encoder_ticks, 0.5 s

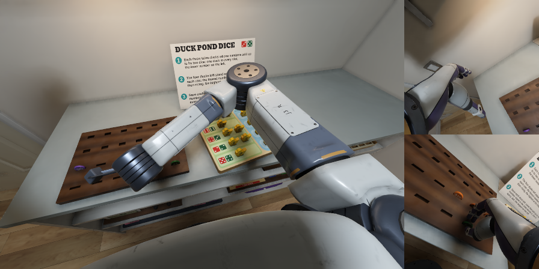R joints 91 1 -99 121 54 -100 119, 375 89 840, 0 0 -100, 100 1 0, 18, tips 15 30 124, 24 64 125, 6 62 125, -10 41 66, -21 39 59. L joints 119 49 -75 67 82 -96 17, 607 381 1218, 0 0 -100, -100 0 0, 96, tips 15 12 123, 21 -106 124, 4 -106 125, -13 -107 122, -28 -104 102. Torso joints 579. Base. Head -15 51. Camera 124 -19 1285, 61 -16 -78, -25 -97 0
3085,2060,918,3421,2661,909,3404,18,15,30,124,24,64,125,6,62,125,-10,41,66,-21,39,59,3407,2608,1191,2813,2981,953,2242,96,15,12,123,21,-106,124,4,-106,125,-13,-107,122,-28,-104,102,579,0,0,2048,1882,2630

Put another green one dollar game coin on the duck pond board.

3082,2059,913,3420,2656,911,3405,3,15,38,124,24,56,125,6,53,125,-10,41,66,-21,39,60,3407,2608,1191,2813,2981,953,2242,96,15,12,123,21,-106,124,4,-106,125,-13,-107,122,-28,-104,102,579,0,0,2048,1882,2630
